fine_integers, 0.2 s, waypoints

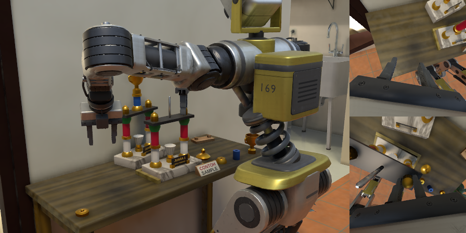R 387 -49 218, 0 0 -100, 63 -78 0, 25. L 318 341 206, 37 -20 -91, -48 -88 0, 54. Base. Camera -617 893 532, 72 -65 -24, -67 -74 -1
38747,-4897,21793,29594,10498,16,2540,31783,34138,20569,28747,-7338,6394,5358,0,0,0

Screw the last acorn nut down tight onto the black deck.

38750,-4898,21797,31252,3027,10,44,31805,34110,20565,28746,-7339,6395,5358,0,3,2
